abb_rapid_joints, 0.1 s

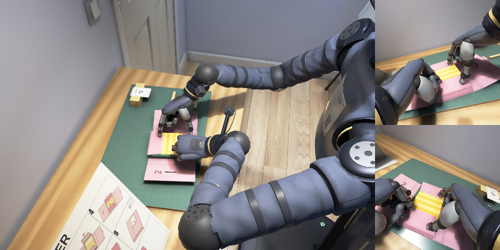R joints 36 19 -39 99 40 -72 37, 552 -2 44, -13 40 -91, 96 29 -1, 59, tips 14 -5 123, 16 95 126, 6 43 74, -10 40 66, -22 39 60. L joints 73 34 -107 123 4 -83 131, 505 50 44, 38 -32 -87, -91 -31 -28, 0, tips 21 -44 80, 17 -48 125, 6 -44 75, -10 -40 66, -23 -38 60. Torso joints 687. Base. Camera 269 675 872, 22 -64 -73, -95 -32 -1
T_ROB_R: MoveAbsJ [36.2,18.6,-39.2,99.5,40.1,-71.7,37.1], vmax, fine, tool0;
T_ROB_R: g_MoveTo 58.9;
T_ROB_R: Set_thumb [14.2,-4.6,123.3];
T_ROB_R: Set_index [15.8,95.3,126.3];
T_ROB_R: Set_middle [6.3,43.4,74.1];
T_ROB_R: Set_ring [-9.8,40.0,66.0];
T_ROB_R: Set_little [-21.6,39.1,59.5];
T_ROB_L: MoveAbsJ [73.3,33.7,-107.3,123.2,4.0,-83.4,130.5], vmax, fine, tool0;
T_ROB_L: g_MoveTo 0.0;
T_ROB_L: Set_thumb [21.0,-43.9,80.2];
T_ROB_L: Set_index [17.1,-48.0,124.6];
T_ROB_L: Set_middle [5.9,-43.8,74.5];
T_ROB_L: Set_ring [-9.9,-40.5,66.3];
T_ROB_L: Set_little [-22.5,-38.5,59.7];
Set_torso [686.9];
Set_base [0.0,0.0,0.0];

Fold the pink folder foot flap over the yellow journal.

T_ROB_R: MoveAbsJ [36.0,18.5,-39.4,99.1,39.9,-71.9,37.3], vmax, fine, tool0;
T_ROB_R: g_MoveTo 55.2;
T_ROB_R: Set_thumb [14.6,-3.9,123.4];
T_ROB_R: Set_index [14.8,88.8,127.1];
T_ROB_R: Set_middle [6.5,43.4,74.9];
T_ROB_R: Set_ring [-9.9,39.6,66.1];
T_ROB_R: Set_little [-21.4,39.2,59.5];
T_ROB_L: MoveAbsJ [75.1,36.5,-105.9,125.1,6.2,-82.3,128.7], vmax, fine, tool0;
T_ROB_L: Set_thumb [21.0,-44.0,80.0];
T_ROB_L: Set_index [16.7,-46.4,124.3];
T_ROB_L: Set_middle [5.9,-43.8,74.4];
T_ROB_L: Set_ring [-9.9,-40.5,66.2];
T_ROB_L: Set_little [-22.5,-38.5,59.6];
